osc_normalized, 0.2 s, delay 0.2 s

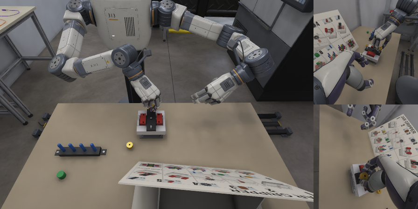R 538 143 112, 0 0 -100, 65 76 0, 17, tips 15 30 124, 24 62 125, 5 61 125, -10 43 56, -22 42 51. L 531 334 167, -41 -41 -82, -71 70 0, 47, tips 15 -16 124, 23 -78 125, 6 -78 125, -10 -40 66, -21 -39 60. Camera 980 152 607, -67 2 -74, 2 100 1

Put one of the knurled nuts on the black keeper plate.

[-0.006, -0.001, -0.037, 0.000, 0.000, 0.000, 0.97, 0.000, 0.000, 0.000, 0.000, 0.000, 0.000, 0.000, 0.000, 0.000, 0.000, 0.000, 0.000, 0.000, 0.000, 0.000, 0.000, 0.000, 0.000, 0.000, 0.000, 0.000, 0.01, 0.000, 0.000, 0.000, 0.000, 0.000, 0.000, 0.000, 0.000, 0.000, 0.000, 0.000, 0.000, 0.000, 0.000, 0.000]
